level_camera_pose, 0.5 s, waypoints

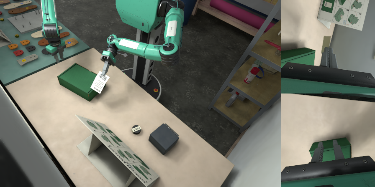R -436 846 950, -1 100 2, 50 -1 86, 27. L -131 791 793, -22 47 -85, -28 -87 -41, 0. Base. Camera 987, 8 76 64, 99 -11 0
R391712488499600502550499586027 L467698448478547415472413459000 B500500500

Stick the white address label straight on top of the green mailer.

L436698468484549414473415456000
